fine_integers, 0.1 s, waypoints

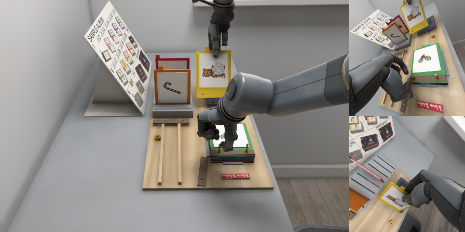R 543 -225 173, -4 41 -91, 10 -90 -42, 0, tips 16 39 124, 24 55 125, 6 55 124, -13 42 56. L 527 121 72, -1 0 -100, -60 80 1, 11, tips 17 -27 107, 26 -65 109, 6 -44 75, -13 -40 66. Base. Camera 551 816 582, 10 -84 -53, -99 -11 -1
54282,-22544,17325,-27092,-1436,263,0,1617,3940,12362,2415,5469,12541,560,5514,12416,-1350,4214,5637,52693,12053,7200,9942,-29662,-48,1121,1742,-2699,10727,2562,-6530,10938,560,-4410,7460,-1313,-4043,6648,0,0,0

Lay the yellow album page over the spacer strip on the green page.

53257,-18370,16345,-24660,-1282,420,0,1946,5895,11555,2319,4324,12089,560,4688,12012,-1329,4142,5686,53554,13140,6863,13220,-28383,73,1210,1732,-2693,10723,2516,-6541,10932,560,-4427,7422,-1336,-4052,6510,-7,1,3
